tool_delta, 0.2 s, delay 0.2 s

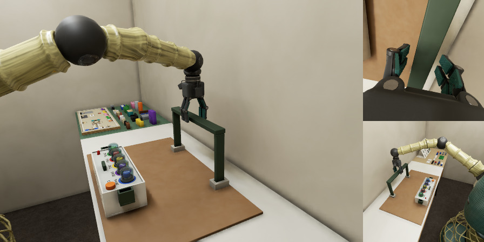R 40 295 999, 0 100 0, 91 0 42, 72. Base. Camera 538, -1 30 95, 100 5 0

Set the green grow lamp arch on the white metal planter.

R500500503500500500460 B500500500
